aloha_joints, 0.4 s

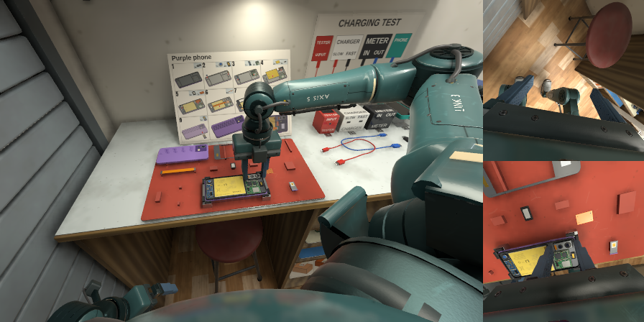R joints 115 69 -121 121 -87 79 -103, 379 -304 908, 0 0 -100, -47 -88 0, 41. L joints 6 24 -41 113 -147 80 -130, 325 54 689, 10 -38 -92, 4 -92 38, 110. Torso joints 355. Base. Head -37 42. Camera 97 -50 1290, 60 -45 -67, -60 -80 0
[0.101, 0.423, -0.724, 1.976, -2.565, 1.396, -2.267, 1.00, 2.004, 1.205, -2.119, 2.104, -1.511, 1.373, -1.805, 0.37, 0.355, 0.000, 0.000, 0.000, -0.639, 0.728]

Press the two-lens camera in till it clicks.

[0.101, 0.423, -0.724, 1.976, -2.565, 1.396, -2.267, 1.00, 2.006, 1.201, -2.113, 2.088, -1.493, 1.380, -1.814, 0.00, 0.355, 0.000, 0.000, 0.000, -0.638, 0.728]
